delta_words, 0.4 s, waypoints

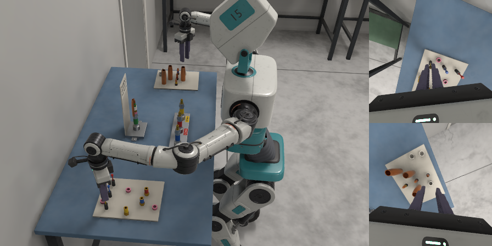R 12 1048 1923, 0 100 0, 60 0 80, 36. L -287 1089 930, 0 100 0, -39 0 92, 9. Base. Camera 2008, 1 62 78, 100 -1 0

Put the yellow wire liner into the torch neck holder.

R right 0 L right 7 up 61 away 14 close 2 B500500500
